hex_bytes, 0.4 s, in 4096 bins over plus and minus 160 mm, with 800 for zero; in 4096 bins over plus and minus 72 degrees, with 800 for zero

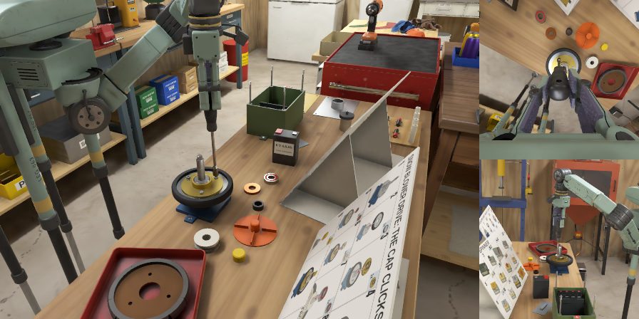R -70 286 724, 0 100 -1, 7 -1 -100, 31. Base. Camera 570, -1 53 85, 100 2 0

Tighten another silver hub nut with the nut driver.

7F78167F980481427BD12800800800
